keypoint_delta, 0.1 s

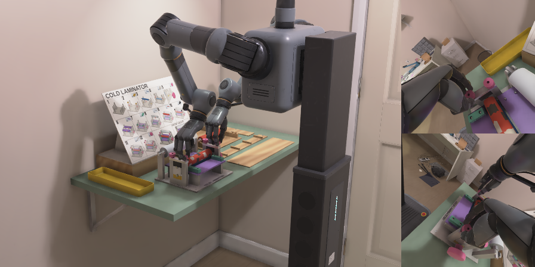R 69 676 1988, 0 100 0, -59 0 -81, 15, tips 17 31 123, 25 61 124, 6 62 123, -13 41 60. L -59 675 1822, 0 100 0, 59 0 81, 16, tips 15 -31 123, 25 -64 125, 6 -62 123, -13 -40 60. Base. Camera 799, 0 31 95, 100 0 0

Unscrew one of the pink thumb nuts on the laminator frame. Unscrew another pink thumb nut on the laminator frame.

R497500500485500493520500508t504536483i499482493m500484493r500501498 L497500499484500492520500509t505477492i499513496m500509496r500499498 B500500500
